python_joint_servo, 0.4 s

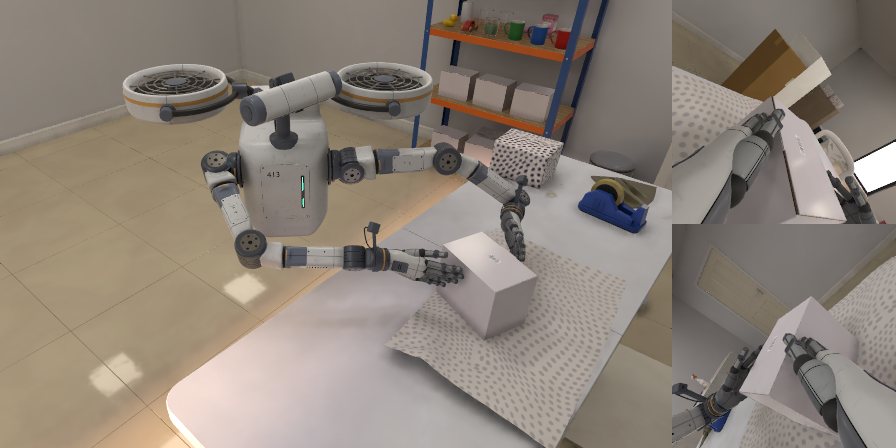R joints 64 -16 -88 69 -74 8 -129, 294 385 892, -61 79 -6, 79 60 -11, 28, tips 55 104 75, 27 143 97, 4 150 106, -17 142 101, -39 120 88. L joints -9 98 -68 43 57 101 146, 281 539 898, 37 -92 -9, -92 -38 12, 24, tips 55 -104 74, 27 -144 97, 6 -143 112, -18 -145 98, -39 -121 88. Torso joints 422. Camera 1320 13 1694, -82 9 -57, 9 100 2
right.servo_j([1.121, -0.283, -1.539, 1.205, -1.299, 0.145, -2.256])
right.gripper.move(0.028)
right.move_thumb(0.055, 0.104, 0.075)
right.move_index(0.027, 0.143, 0.097)
right.move_middle(0.004, 0.150, 0.106)
right.move_ring(-0.017, 0.142, 0.101)
right.move_little(-0.039, 0.120, 0.088)
left.servo_j([-0.160, 1.719, -1.193, 0.747, 0.998, 1.764, 2.544])
left.gripper.move(0.024)
left.move_thumb(0.055, -0.104, 0.074)
left.move_index(0.027, -0.144, 0.097)
left.move_middle(0.006, -0.143, 0.112)
left.move_ring(-0.018, -0.145, 0.098)
left.move_little(-0.039, -0.121, 0.088)
torso.move(0.422)

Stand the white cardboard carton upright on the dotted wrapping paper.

right.servo_j([1.123, -0.127, -1.492, 1.360, -1.283, 0.208, -2.274])
right.gripper.move(0.029)
right.move_thumb(0.056, 0.104, 0.074)
right.move_index(0.027, 0.144, 0.097)
right.move_middle(0.004, 0.153, 0.103)
right.move_ring(-0.017, 0.141, 0.101)
right.move_little(-0.040, 0.123, 0.085)
left.servo_j([-0.159, 1.830, -1.437, 0.942, 1.258, 1.760, 2.440])
left.gripper.move(0.026)
left.move_thumb(0.056, -0.104, 0.075)
left.move_index(0.027, -0.143, 0.097)
left.move_middle(0.005, -0.149, 0.107)
left.move_ring(-0.018, -0.145, 0.097)
left.move_little(-0.040, -0.123, 0.085)
